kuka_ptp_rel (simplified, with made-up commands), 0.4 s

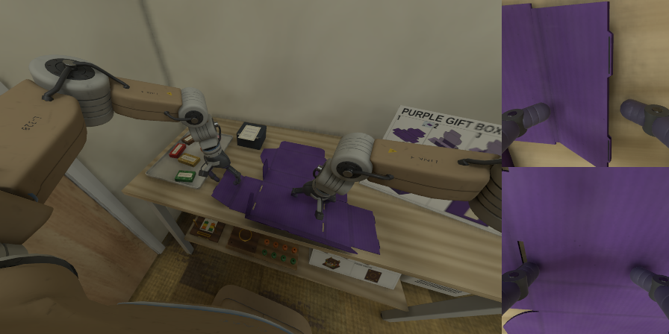R joints 94 1 -108 77 -64 -16 71, 497 -56 16, 38 6 -92, -10 100 2, 82, tips 0 -50 145, 0 48 145. L joints 105 32 -121 87 -56 15 56, 457 251 30, 4 -18 -98, 2 98 -18, 59, tips 0 38 138, 0 -38 138. Torso joints 428. Base. Head 19 45. Camera 103 29 519, 67 23 -71, 33 -94 0

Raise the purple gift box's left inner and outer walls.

R: GRIP(79.3)
L: PTP_REL {A1 -2.09, A2 -6.79, A3 3.23, A4 -0.87, A5 -0.90, A6 -1.97, A7 6.00}
L: GRIP(59.1)
